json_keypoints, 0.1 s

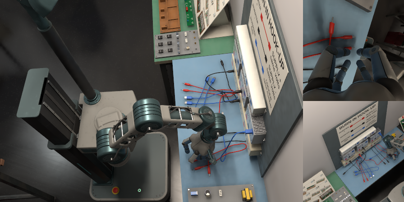R 434 -134 52, -38 -12 -92, -83 48 29, 33, tips 0 -26 157, 26 0 158, 0 26 157, -26 0 157. Base. Camera 469 -580 1377, -15 48 -87, 99 3 -16
{"arm": {"points": [480.0, -119.1, 162.2, 455.8, -146.4, 44.8, 411.9, -121.1, 59.9], "thumb": [0.0, -25.9, 157.4], "index": [25.9, 0.0, 157.7], "middle": [0.0, 25.9, 157.3], "ring": [-25.5, 0.0, 157.5]}, "base": [0.0, 0.0, 0.000]}

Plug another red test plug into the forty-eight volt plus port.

{"arm": {"points": [488.2, -130.3, 136.9, 460.4, -159.4, 20.8, 416.7, -133.8, 37.0], "thumb": [0.0, -26.2, 157.8], "index": [26.1, 0.0, 157.8], "middle": [0.0, 26.3, 157.6], "ring": [-25.9, 0.0, 157.8]}, "base": [0.2, 0.0, 0.000]}
